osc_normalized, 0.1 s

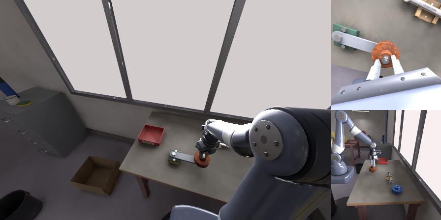R 403 54 116, -1 -1 -100, 58 -82 0, 33. Base. Camera 24 177 706, 75 21 -62, 27 -96 0

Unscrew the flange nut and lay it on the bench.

[0.001, 0.001, -0.003, 0.000, 0.000, 0.000, 1.00, 0.000, 0.000, 0.000]
